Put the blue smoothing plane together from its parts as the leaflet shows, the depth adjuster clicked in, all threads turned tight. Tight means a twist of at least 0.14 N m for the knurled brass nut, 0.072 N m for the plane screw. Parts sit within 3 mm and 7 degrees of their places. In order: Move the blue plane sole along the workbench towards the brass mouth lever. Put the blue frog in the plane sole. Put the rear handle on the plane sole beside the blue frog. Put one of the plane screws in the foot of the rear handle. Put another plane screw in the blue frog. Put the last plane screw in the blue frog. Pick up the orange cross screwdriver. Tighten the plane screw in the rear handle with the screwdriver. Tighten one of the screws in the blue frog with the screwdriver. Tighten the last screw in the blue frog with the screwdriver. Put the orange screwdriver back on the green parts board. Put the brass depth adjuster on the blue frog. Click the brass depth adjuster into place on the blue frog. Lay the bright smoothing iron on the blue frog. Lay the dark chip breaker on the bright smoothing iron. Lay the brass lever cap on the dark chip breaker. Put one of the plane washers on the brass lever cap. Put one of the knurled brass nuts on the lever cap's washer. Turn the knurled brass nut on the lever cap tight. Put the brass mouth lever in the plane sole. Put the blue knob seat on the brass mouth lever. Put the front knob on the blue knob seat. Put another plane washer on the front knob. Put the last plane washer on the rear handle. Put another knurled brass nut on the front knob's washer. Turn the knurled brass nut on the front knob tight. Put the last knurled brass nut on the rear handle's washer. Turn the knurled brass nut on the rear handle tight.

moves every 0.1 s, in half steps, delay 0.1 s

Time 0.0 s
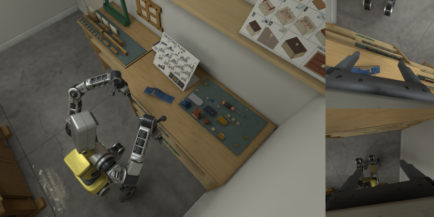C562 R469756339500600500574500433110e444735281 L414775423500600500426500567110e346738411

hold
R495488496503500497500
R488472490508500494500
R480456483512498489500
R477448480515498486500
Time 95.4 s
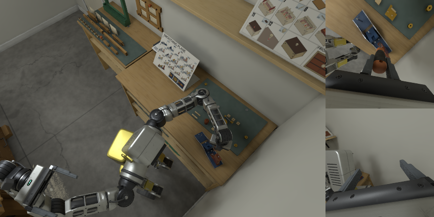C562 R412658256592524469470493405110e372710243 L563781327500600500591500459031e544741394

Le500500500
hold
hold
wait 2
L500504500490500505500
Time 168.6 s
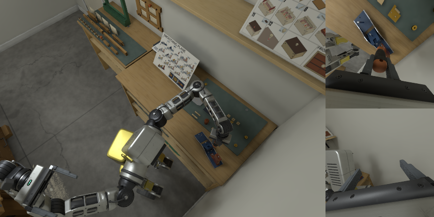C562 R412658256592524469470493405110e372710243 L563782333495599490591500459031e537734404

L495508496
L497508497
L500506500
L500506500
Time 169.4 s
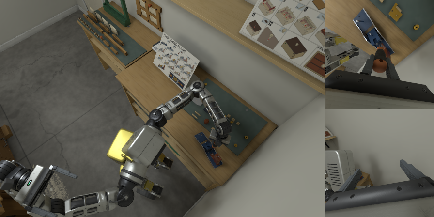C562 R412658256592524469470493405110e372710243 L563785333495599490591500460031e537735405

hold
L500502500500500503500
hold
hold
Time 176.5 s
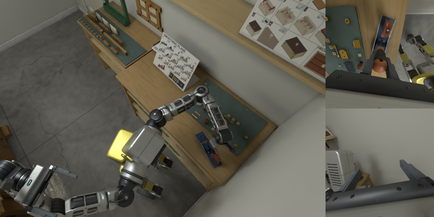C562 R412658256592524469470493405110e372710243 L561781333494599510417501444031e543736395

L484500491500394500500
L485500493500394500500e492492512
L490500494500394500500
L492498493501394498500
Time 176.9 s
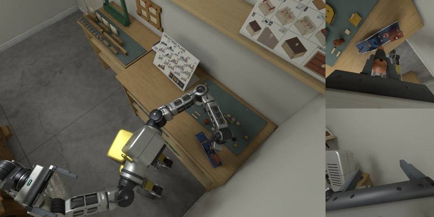C562 R412658256592524469470493405110e372710243 L557781331488599502492501400031e541735398

L495500496500394500500
L500500497500394500500
L504500498500394500500
L503500497500402500500e490492515
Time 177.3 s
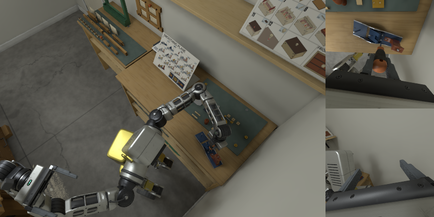C562 R412658256592524469470493405110e372710243 L557781330490599493566501425031e539735402

L501500498500438500500
hold
hold
L500498500500500500500
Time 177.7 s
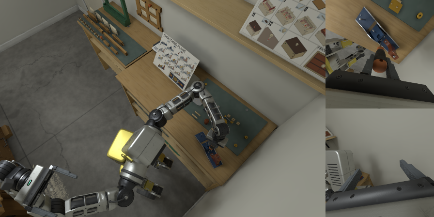C562 R412658256592524469470493405110e372710243 L557781330493599490584501446031e538734403

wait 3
L499504502
L499508502501500498500
L499508502
L500506500
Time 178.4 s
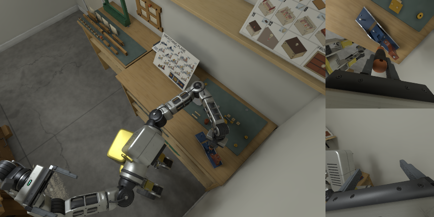C562 R412658256592524469470493405110e372710243 L557782330493599491584501445031e538735403

L500506500
L500506500
L500506500
L500506500
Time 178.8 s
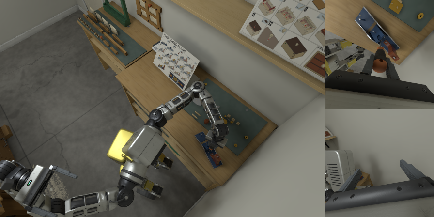C562 R412658256592524469470493405110e372710243 L557784330493599491584500445031e538735404

hold
hold
L499506502500548500500
L499508502500594500500
L499510502503612500500
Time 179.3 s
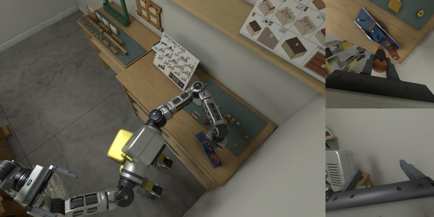C562 R412658256592524469470493405110e372710243 L557784330491599492569500427031e539736402

L499510502500616500500
L500508503500616500500e510502482
L500508503500614500500e509500484
L502508501500614500500e507498485
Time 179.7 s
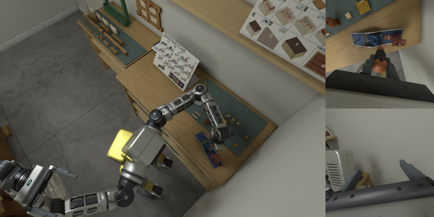C562 R412658256592524469470493405110e372710243 L556784331489599502490501400031e542736397

L503508503499616502500
L503508503499616502500
L502508501497614500500
L503508500497614500500
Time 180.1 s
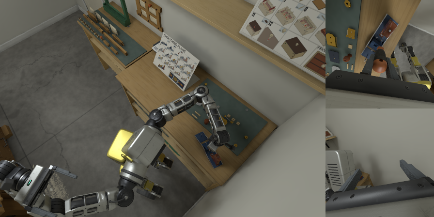C562 R412658256592524469470493405110e372710243 L557784331494599511419501442031e543736395

L503508500499616502500
L504508498499616502500e498504506
L504508498497616503500e494500513
L503508497497616503500
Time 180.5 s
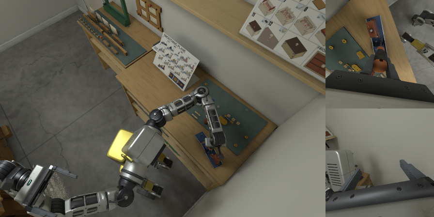C562 R412658256592524469470493405110e372710243 L557784331504599512403501523031e543737396

L503508497497614503500
L500508497497614503500
L500508497497616503500
L498508496499616502500e487506524
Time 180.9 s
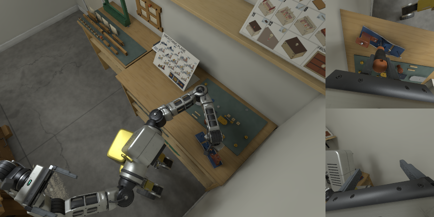C562 R412658256592524469470493405110e372710243 L558784331511599505454501589031e541739400

L498508496500616503500e489502519
L498508496500616503500
L500508497500608503500
L498508499500568503500
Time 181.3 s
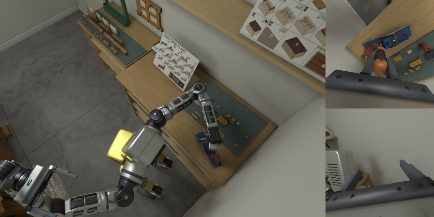C562 R412658256592524469470493405110e372710243 L558784330511599495537500593031e539740403

hold
hold
hold
L499500502
L499492502500494503500
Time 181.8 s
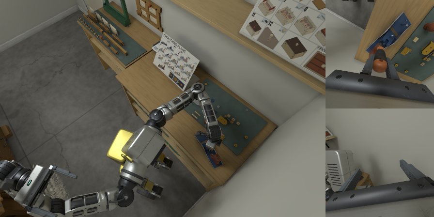C562 R412658256592524469470493405110e372710243 L558784330510599493554500584031e538740404

L499492502500454503500
L499496502500410500500
L502498501500390500500
L502498501500386500500e509486484
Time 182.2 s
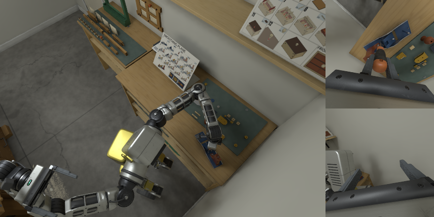C562 R412658256592524469470493405110e372710243 L558783331511599498512500599031e540739401

L500500503500386500500
L497500503501386498500
L497500503498386499500
L497500500498386499500
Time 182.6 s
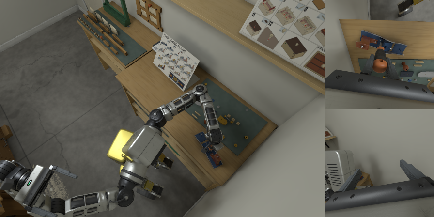C562 R412658256592524469470493405110e372710243 L558783331508599507433500574031e542737398

L497500500500386500500e505488488
L497500500500386500500
L497498500501386498500
L497500500500388500500
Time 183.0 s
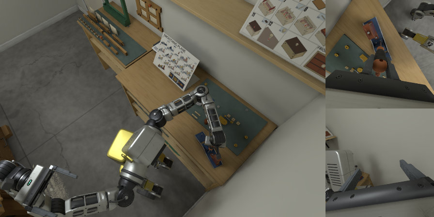C562 R412658256592524469470493405110e372710243 L557783331500599511400501498031e543736395

L498500499500388500500
L498500499500386500500
L497500497501386498500e495494509
L497500497501386498500
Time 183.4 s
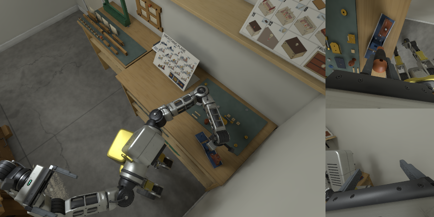C562 R412658256592524469470493405110e372710243 L557783331491599508436500423031e542736396

L500498497500386500500
L500498497500386500500
L503500497501386498500e489494519
L501500498501386498500
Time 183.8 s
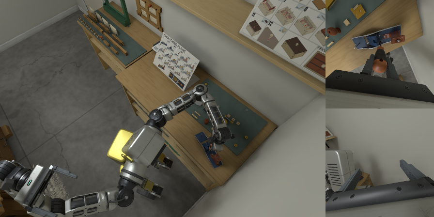C562 R412658256592524469470493405110e372710243 L557783330489599499516501401031e540735400

L500498497500386500500
L501500498500394500500
L501502498500434500500
L500504500
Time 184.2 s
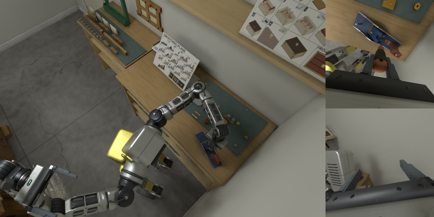C562 R412658256592524469470493405110e372710243 L557783330493599492581501442031e538735403

L500506500500496500500
L500508500500508500500
L499508502500548500500
L499506502500590500500e508498488
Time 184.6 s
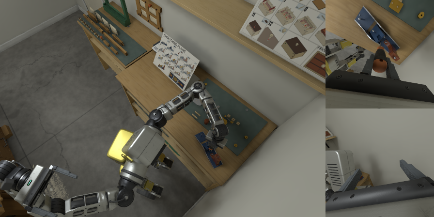C562 R412658256592524469470493405110e372710243 L557784330493599491580501440031e539736403

L499508502500610500500
L500508503500616500500
L500508503500616500500
L500508503500616500500
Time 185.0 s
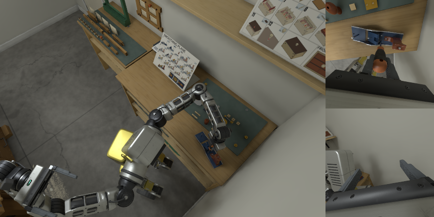C562 R412658256592524469470493405110e372710243 L556784330488599500512501401031e541736399

L502508501498616499500e507500485
L503508503497616500500e504500493
L504508501499616502500e505504491
L503508500499616502500e504508495
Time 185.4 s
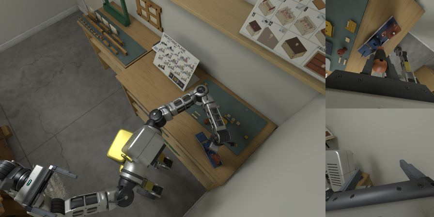C562 R412658256592524469470493405110e372710243 L557784331492599509433501426031e543735395

L503508500497616500500e500502500
L503508500497616500500
L504508498497616503500
L504508498497616503500
